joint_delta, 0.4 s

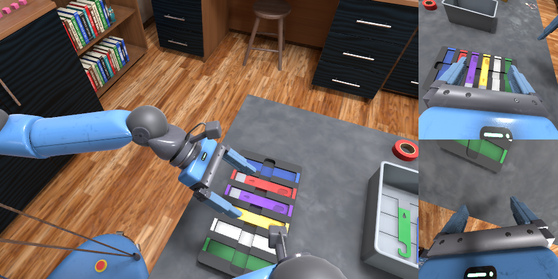R joints 15 10 106 0 -115 92, 468 -315 124, 0 0 -100, 96 -28 0, 94. L joints -28 4 96 23 -47 153, 540 -103 130, 56 -62 -55, -74 -67 0, 92. Torso joints 732. Camera 381 -310 616, 26 57 -78, 89 -45 -3

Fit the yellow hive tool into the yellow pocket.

R500500501500500500500 L504489527500484502502
